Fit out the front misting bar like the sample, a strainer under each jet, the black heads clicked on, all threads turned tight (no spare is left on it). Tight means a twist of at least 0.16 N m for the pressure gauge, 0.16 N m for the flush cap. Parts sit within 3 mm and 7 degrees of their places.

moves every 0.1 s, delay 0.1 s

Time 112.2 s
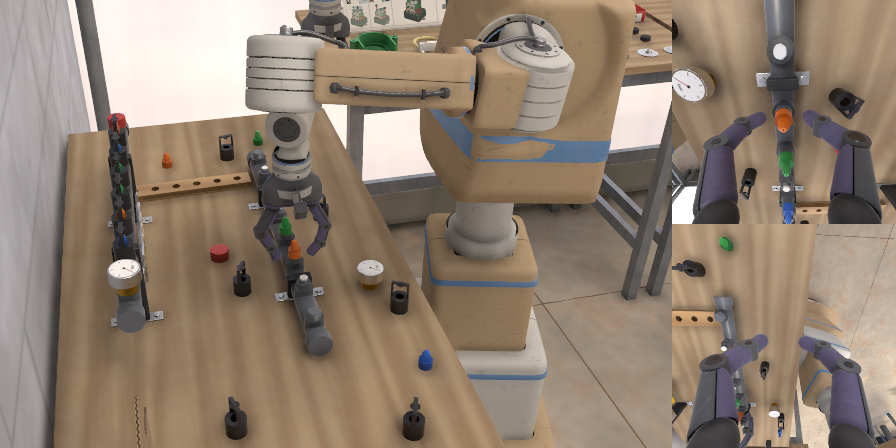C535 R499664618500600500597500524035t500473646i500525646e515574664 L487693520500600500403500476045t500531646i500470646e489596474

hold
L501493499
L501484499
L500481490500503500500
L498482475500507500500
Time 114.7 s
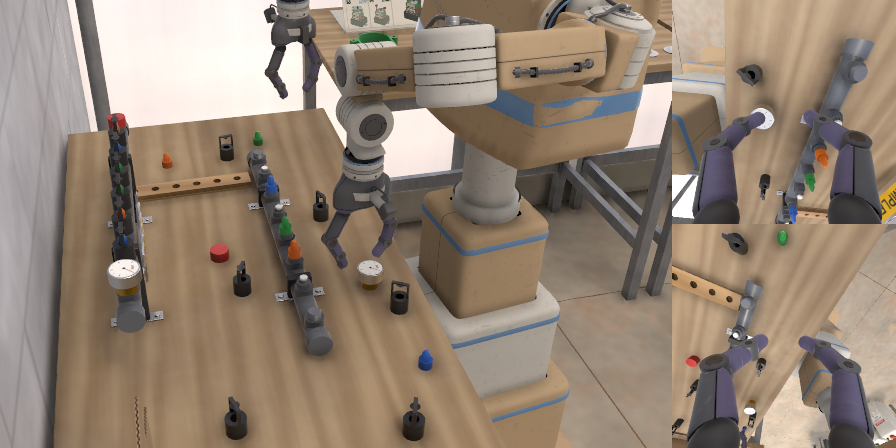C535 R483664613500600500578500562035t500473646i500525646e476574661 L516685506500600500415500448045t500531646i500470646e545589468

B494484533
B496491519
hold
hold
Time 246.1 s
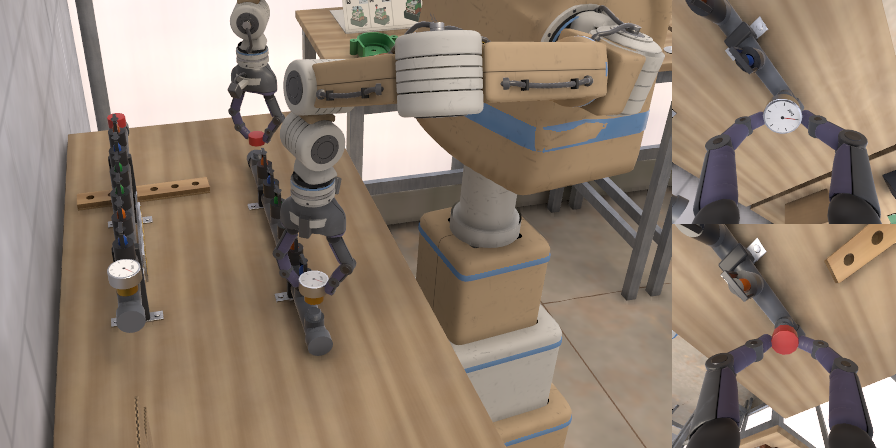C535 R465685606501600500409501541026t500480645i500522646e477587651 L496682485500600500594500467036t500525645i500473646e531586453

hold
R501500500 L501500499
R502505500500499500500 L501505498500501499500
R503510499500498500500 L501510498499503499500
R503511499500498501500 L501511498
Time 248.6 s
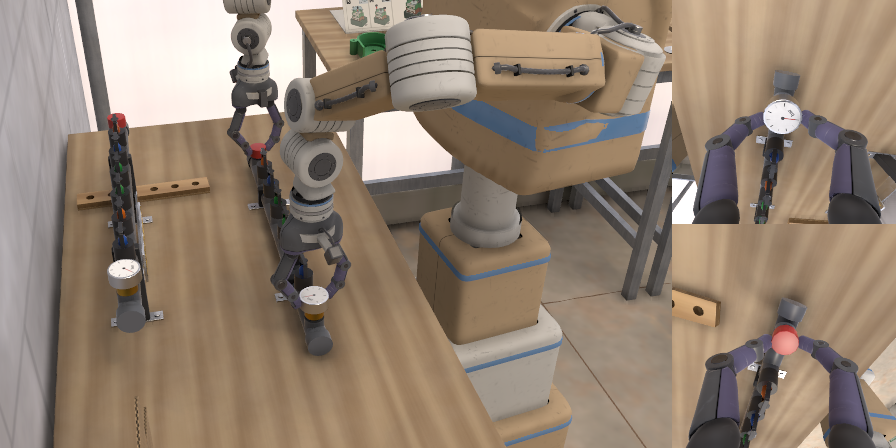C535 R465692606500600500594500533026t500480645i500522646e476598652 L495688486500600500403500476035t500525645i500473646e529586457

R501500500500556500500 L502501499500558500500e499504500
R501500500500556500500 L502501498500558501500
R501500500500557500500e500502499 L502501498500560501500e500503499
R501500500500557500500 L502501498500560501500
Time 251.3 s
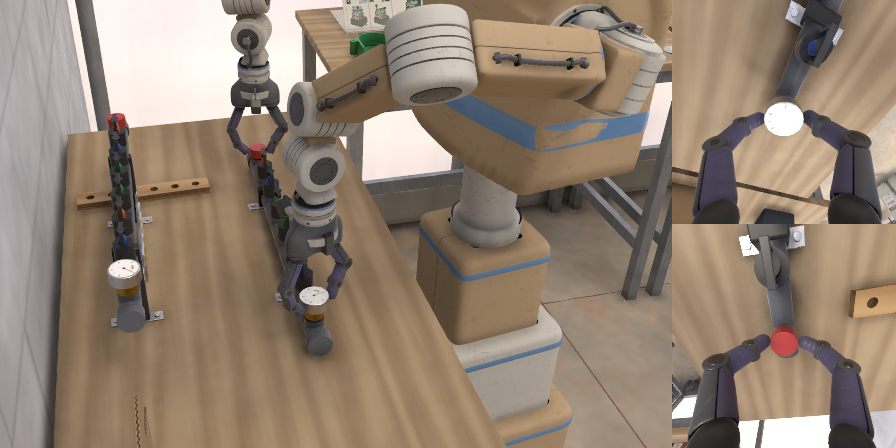C535 R466692606500600500400500494035t500475646i500526646e477601653 L496689484500600500578499563046t500531645i500469646e529583458

Rt500498500i500501500 Lt500504501
R502498500500496500500t500498500 L502499500500496500500
R501498499500476500500 L501498500500476500500t500499500
R501498499500455500500t500499500e498494496 L500498500500456500500t500499500
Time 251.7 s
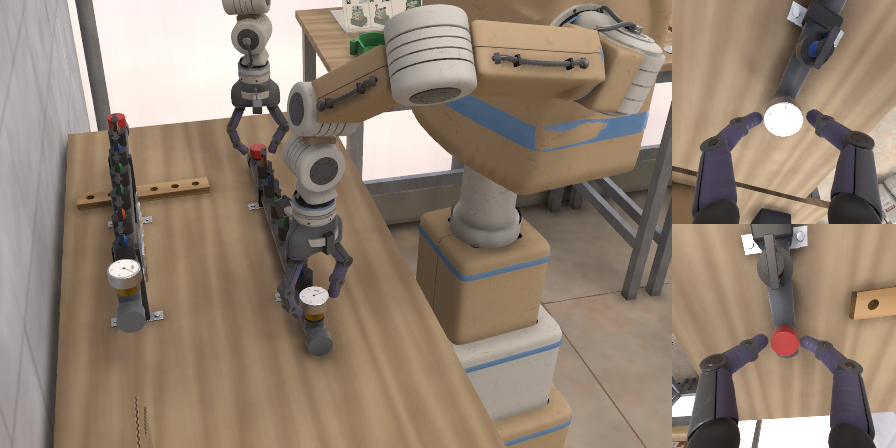C535 R466692606500600500402500479038t500473646i500527646e477601653 L496689485500600500568499573052t500535646i500466647e529584457

R501497499500445500500 L500498500500446500500
R500497499500443500500t500499500i500501500 L500498500500443500500
R501498499500443500500 L500498500500443500500
R501498500500443500500e498495498 L501499500500444500500
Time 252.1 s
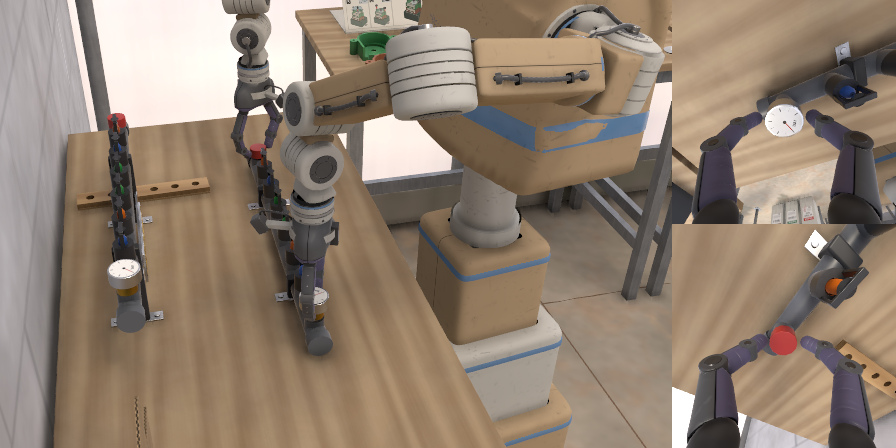C535 R465692606500600500449500414039t500472646i500528646e476598652 L495689485500600501493499600051t500534646i500466647e530588454

R502498500500442500500 L502499499500443500500
R501498499500443500500 L502499500500443500500
R502499499500444500500e499496497 L502500500500444500500
R501499500500444500500 L501499500499444500500e500511497
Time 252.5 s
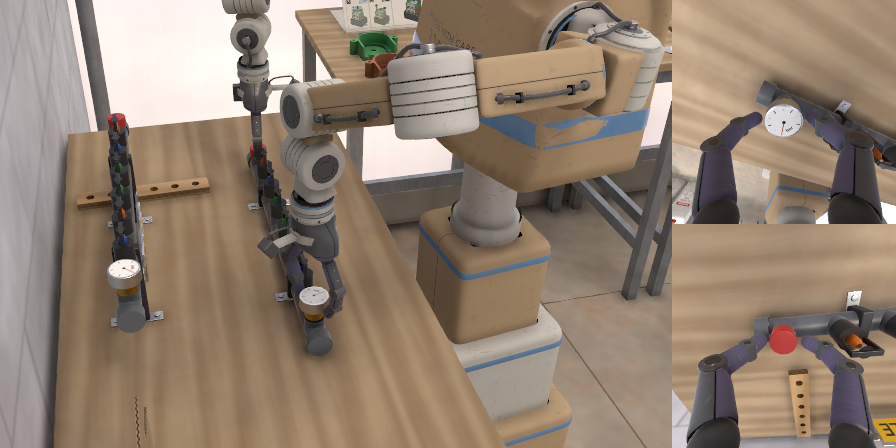C535 R466692606500600500531500405040t500472646i500528646e476596651 L495689485500600501421499561051t500534646i500466647e530593452

R501498500500443500500 L502499499499444500500
R501497499500443500500 L501498500500444500500e499504501
R502499500500444500500 L502500500500444500500e499501501
R502499500500444501500 L501498499500444500500
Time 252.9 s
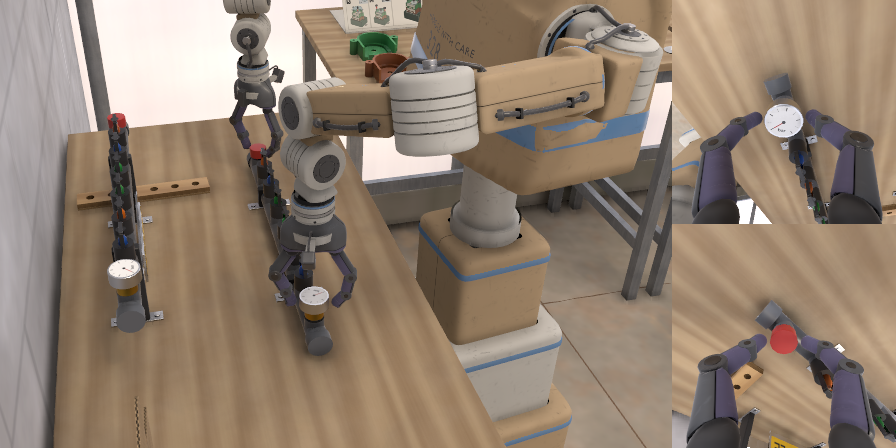C535 R465692606500600500591500459040t500472646i500528646e476594650 L495689485500600500402500482051t500534646i500466647e531595451

R502499500500443500500 L501499499500444500500e499500501
R501498499500442500500 L501499500500443500500e498498503
R501498499500444500500e500502500 L501499500500444500500e497497503
R502499500500444500500 L502499500500445500500
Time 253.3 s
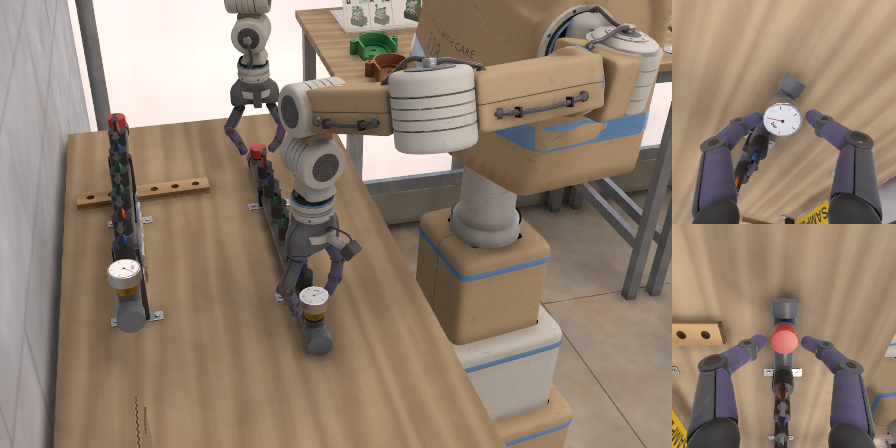C535 R465692606500600500591500542040t500472646i500528646e476594650 L495689485500600500448500414051t500534646i500466647e530595452

R502499500500444500500 L502499500500444500500e499500501
R501498500500444500500 L502499499500444500500
R501498499499443500500e500502500 L501498499500444500500e499499502
R501498499499444500500 L501499500500444500500
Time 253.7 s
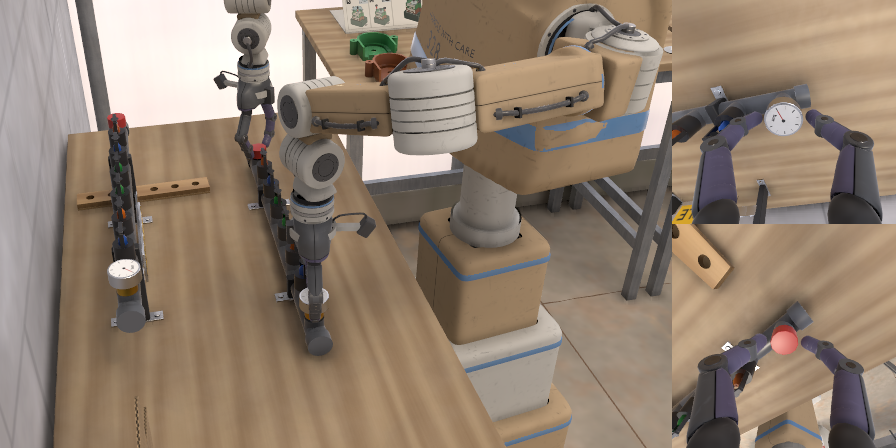C535 R465692606500600500529500596040t500472646i500528646e476594650 L495689485500600499529499404051t500534646i500466647e530595452

R502498500500444501500 L501499500500444500500e499500501
R502499500500443501500 L502499500500444500500e499499501
R501499499500442500500e499503499 L502498500500444500500e499498502
R501498500500444500500 L502499500500444500500e499502502
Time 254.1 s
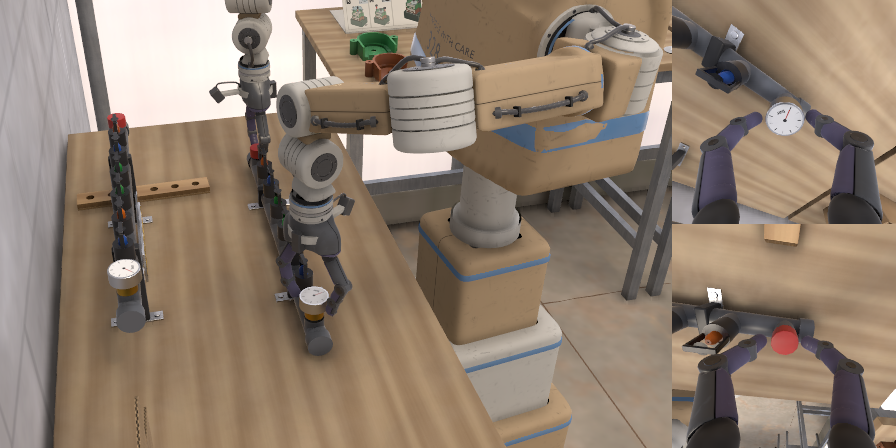C535 R466692606500600500448500585040t500472646i500528646e476593650 L495689485501600500590499456051t500534646i500466647e530595452

R501498500500443500500 L502499499500443500500
R501498499500446500500 L502499499500447500500e500507497
R502499499500467500500 L501499499500467500500
hold
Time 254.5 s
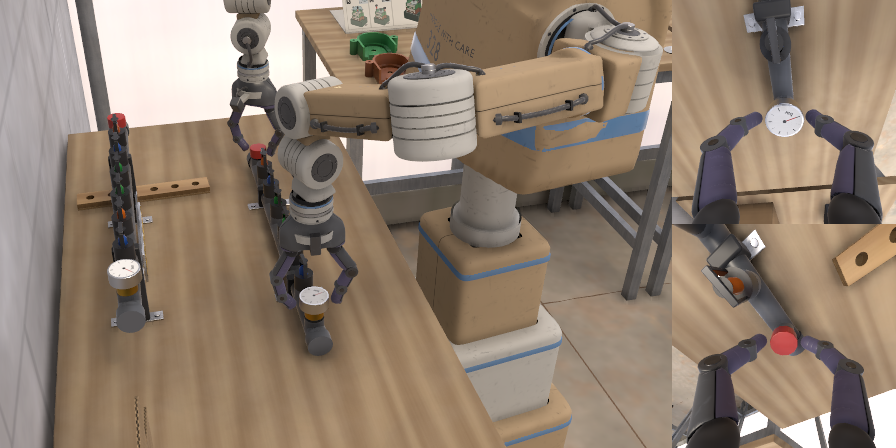C535 R466692606500600500405500531040t500472646i500528646e476592650 L495689485501600500597499525051t500534646i500466647e530597452

R501499500500498500500 L502499500500498501500
R501498500
hold
Rt500504500i500496500 Lt500495500i500505500
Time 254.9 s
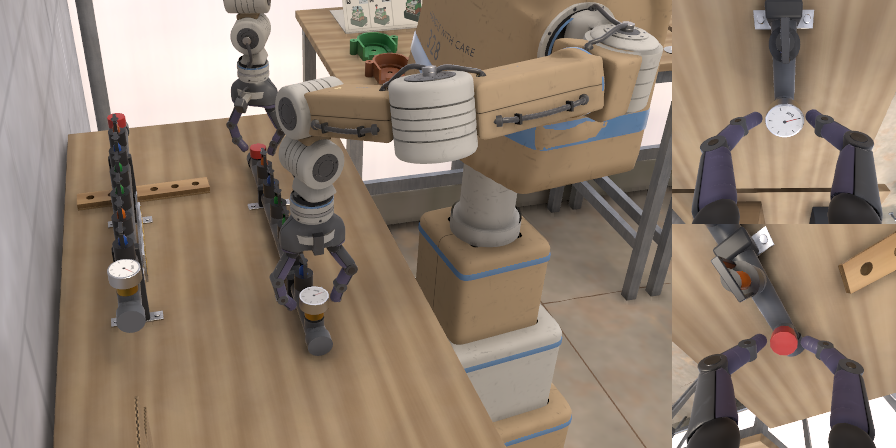C535 R466692606501600500404501529040t500472646i500528646e476592650 L495689485500600500596500527051t500534646i500466647e530597451

hold
Rt500504500i500496500 Lt500495500i500505500
Rt500504500i500496500 Lt500494500i500505500
Rt500504500i500496500 Lt500499500i500505500
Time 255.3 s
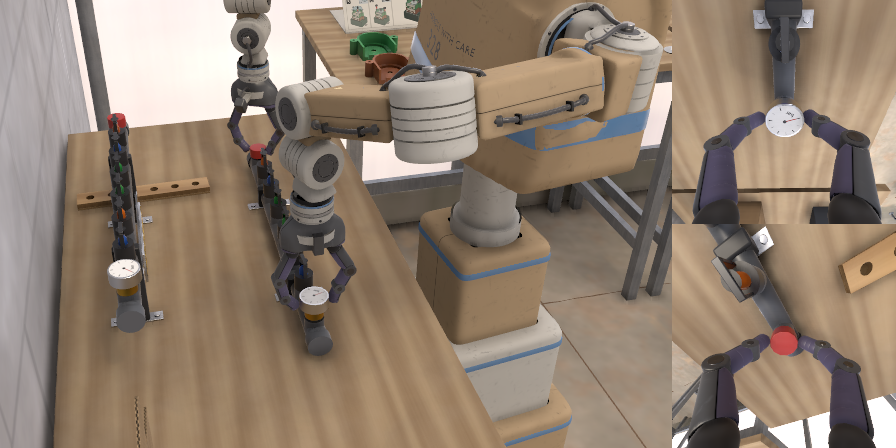C535 R466692606501600500404501529032t500476646i500524646e476592650 L496689485500600500596500527041t500529646i500471647e531597451

Rt500501500i500496500 Li500505500
Rt500504499i500492498 Lt500493498i500509498
Rt500515495i500478492 Lt500481494i500523492
Rt500524489i500466483 Lt500472489i500535484
Rt500526488i500464481 Lt500471488i500538482
Rt500527488i500463481 Lt500471488
Li500538482
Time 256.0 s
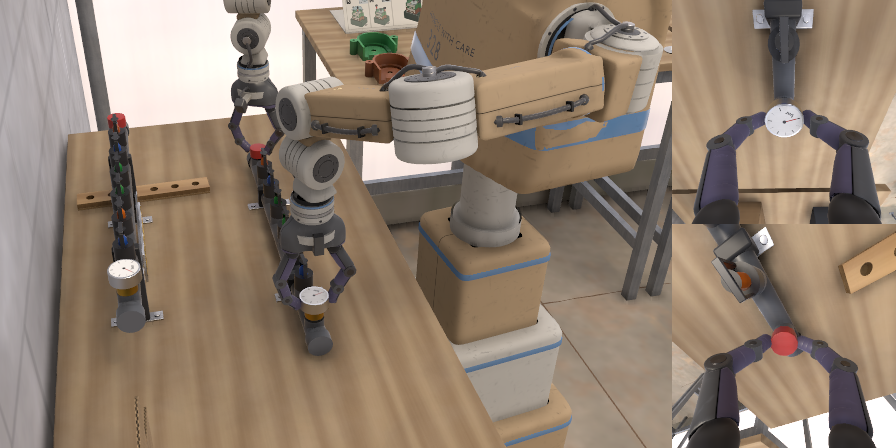C535 R466692606500600500404501529026t500479645i500521646e476592650 L496689485500600500596500527037t500527646i500474646e531597451

R501498500500504500500 L501498499500504500500
R501498500500524500500t500526489 L501498499500523500500
R501498500500545500500 L501498500500544500500
R502499500500554500500 L501498500500553500500
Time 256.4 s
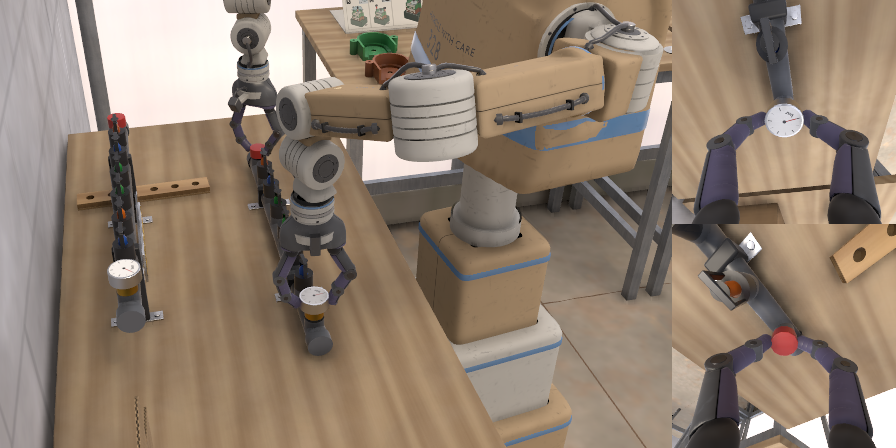C535 R465692606500600499420501560026t500479645i500521646e476593651 L496689485500600500600499494036t500527646i500474646e530596452

R502499500500556500500 L501498499500556500500e498488505
R502498500500557500500 L501498499500556500500
R502498500501556500500 L501498499500555500500
R502499500501556500500 L501498499500555500500e498488507
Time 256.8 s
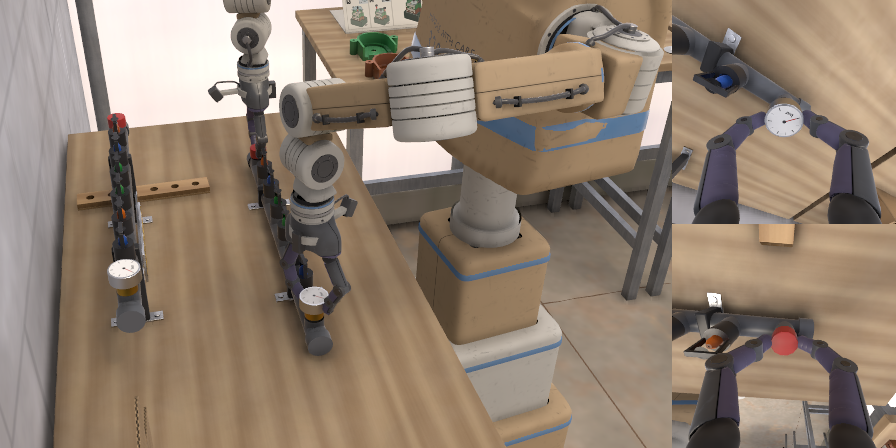C535 R465692606500600500492500600026t500479645i500521646e476596652 L496689485500600500563500422036t500527646i500474646e530592453

R502499499500557500500e499501500 L501498499500555500500
R503498499500557500500 L501498499500555500500
R502499499500556500500 L501498499500555500500
R502499499500556500500 L501498499500555501500
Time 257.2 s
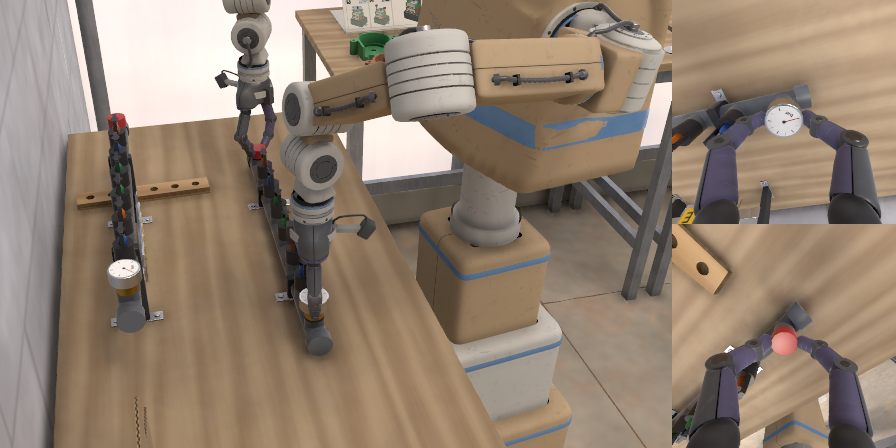C535 R465692606500600500569500572026t500479645i500521646e476597652 L496689485500600500485500401036t500527645i500474646e529587455

R502499498500557500500 L501498499500556501500e499497504
R502499498500558500500 L501498499499557500500
R502498498500558500500e499502498 L501498499499557500500e499501502
R502499498500556500500 L501498499500555501500
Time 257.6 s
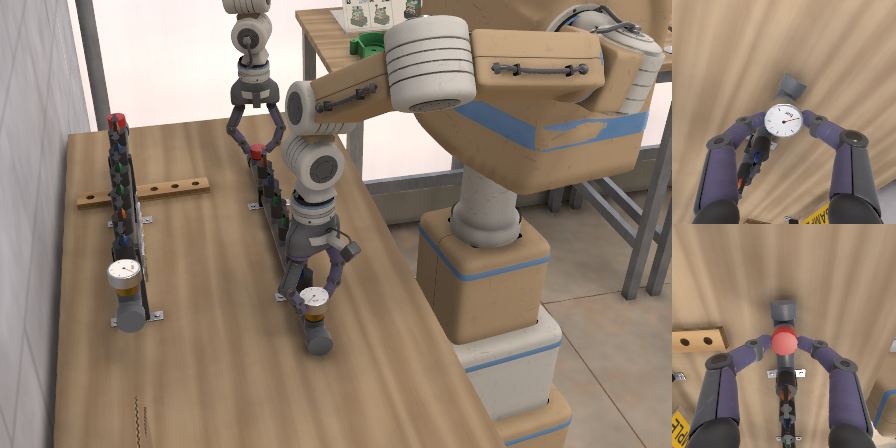C535 R465692607500600500600500496026t500479645i500521646e477599653 L496689485500600499417500444036t500527645i500474646e529586457

R502499498500557500500 L501498499501556501500e500501500
R501498498500557500500e499497497 L501498499500556500500e499501501
R501499498500558500500 L501498499500556500500e499502501
R501499498500557500500 L501498499500556501500e499503501
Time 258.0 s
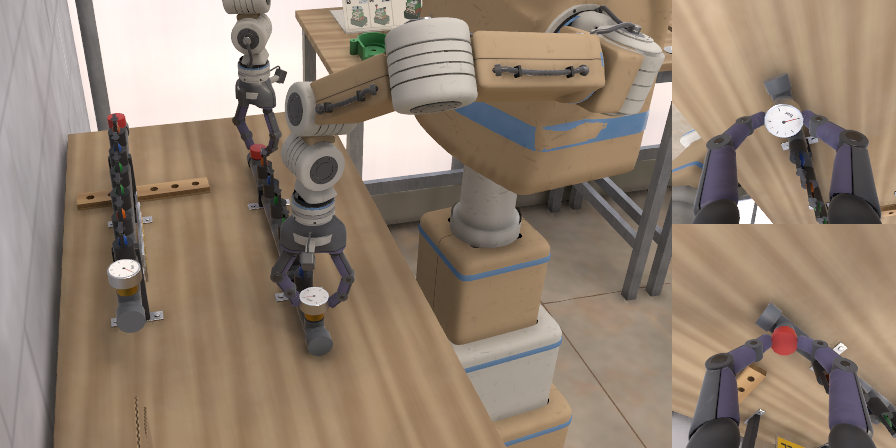C535 R466692607500600501563500422026t500479645i500521646e476599652 L496689485500600500403500524036t500527645i500474646e529586456

R501498498500556501500 L501498499500555501500
R500499498500557501500e499502499 L501498499500556501500e499502501
R500499498500558500500e498496497 L500498499500556501500
R500498498500558500500 L500498499500556500500e499504500
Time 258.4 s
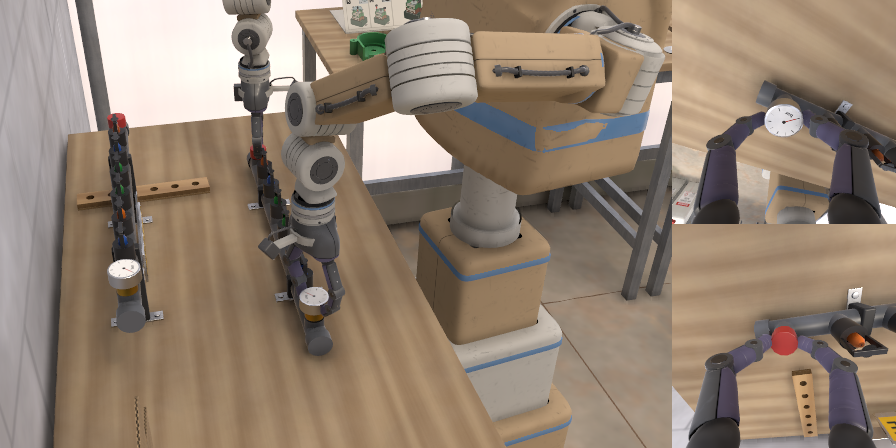C535 R466692606501600501483501401026t500479645i500521646e476600652 L496689485500600500452500588036t500527645i500474646e529586456

R500499499500557501500 L500498499500556500500
R500499499500556501500e500502500 L501498499501556500500e500502499
R500498499500556500500 L501498499500555501500
R500498500500558500500 L500498499500556501500
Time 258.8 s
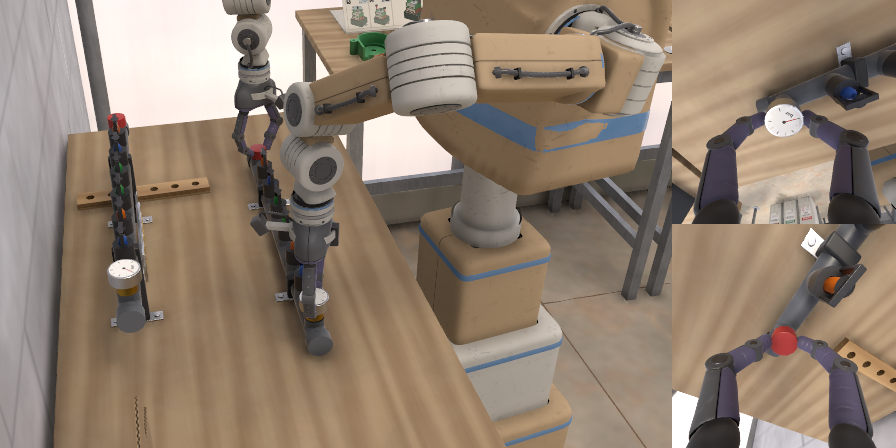C535 R466692606501600500415501447026t500479646i500521646e476600652 L496689485500600500532500595036t500527646i500474646e529586456

R500499500500553501500 L500498499500552500500
R501499500500534501500 L501498499500534500500
R501498500500513500500
hold
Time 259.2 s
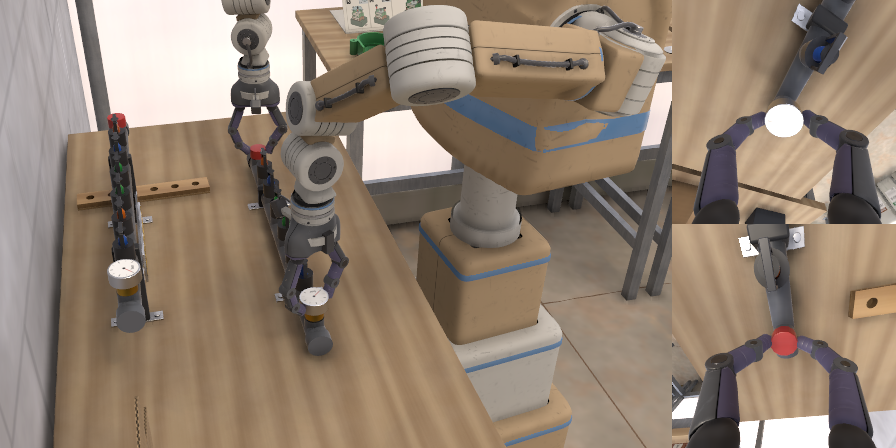C535 R466692606500600500400500496026t500479646i500521646e477602653 L496689485500600500574500567036t500527646i500474646e529583458

hold
Rt500520492i500471488 Lt500479493i500530488
Rt500507498i500489497 Lt500493498i500511497
Rt500499500i500501500 Lt500501500i500499500
Rt500497500i500503500 Lt500503500i500497500
R501499500t500496500i500505500 Lt500504500i500495500
Lt500505500i500493500
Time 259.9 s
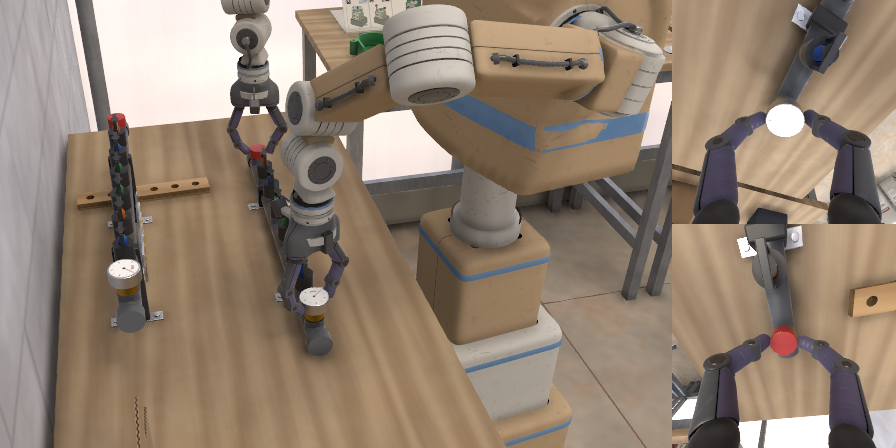C535 R465692606501600500400501496032t500475646i500524646e477602653 L495689485500600500574500567043t500531646i500471647e529583458

Rt500497500 Lt500505500
Lt500502500i500497500
R502498499500496500500i500501500e498496497 L502499500501497500500
R502498499500477500500t500499500e499495497 L501499500501477500500t500499500e500502499
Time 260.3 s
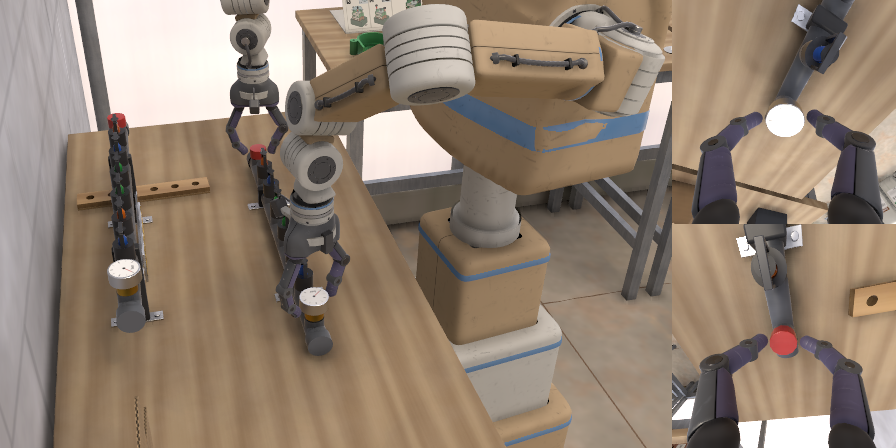C535 R466692606501600500400501493038t500472646i500527646e477601653 L495689485500600500573499569052t500535646i500467647e529583458

R501498499500456501500i500501500 L501499500500456500500e500509495
R501498500500445500500 L501499500500446500500
R501499500500443500500 L502499499500444500500
R501498499500442500500 L502499499500444500500
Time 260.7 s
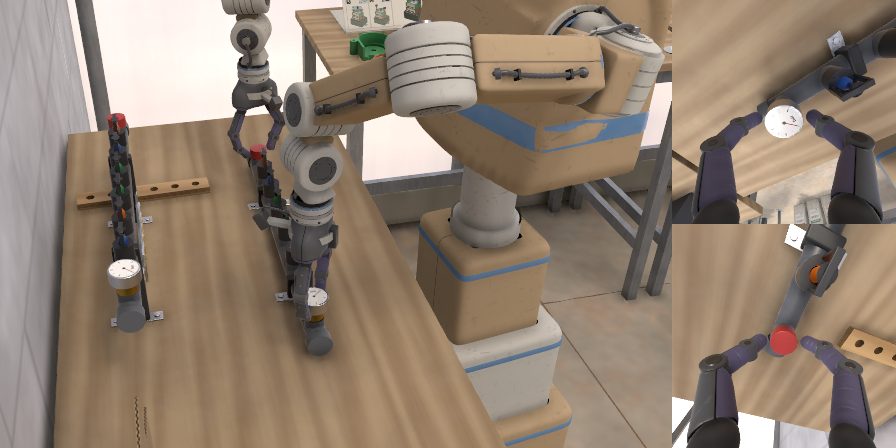C535 R465692606501600500430500428039t500472646i500528646e477600653 L495689485500600501509499600051t500534646i500467647e530588455

R502498499500443500500e498495496 L502499500500444500500
R502498500500444500500 L501499500500445500500
R501499500500443500500 L502499499500445500500
R501499500500443500500e498495497 L502499499500444500500
